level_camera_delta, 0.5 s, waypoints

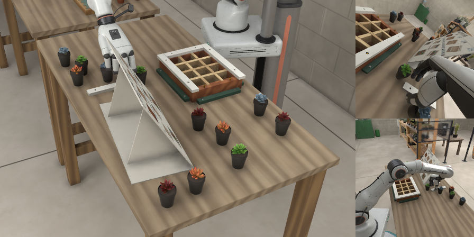R -190 869 1427, -1 100 -1, 48 0 -88, 52, tips 21 30 177, 34 103 178, 9 104 178, -14 57 94, -31 56 85. Base. Camera 914, 1 60 80, 100 -1 0

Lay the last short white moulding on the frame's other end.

R500520501500500499490t500505500i500493500m500493500r500500500l501499499 B500500500
